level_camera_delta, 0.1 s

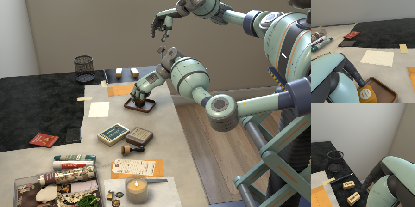R 5 619 1483, -32 91 -27, -76 -7 65, 22, tips 15 21 125, 15 73 126, 6 43 74, -10 40 66. L -70 780 1266, -26 92 30, 78 2 63, 26, tips 14 -19 124, 15 -74 125, 6 -44 67, -10 -42 60. Camera 822, -1 54 84, 100 1 0

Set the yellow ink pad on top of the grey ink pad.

R500500500500500500501t500500500i500499500m500500500r500500499 L500480500500500501504t501504500i500496500m500500505r500502505
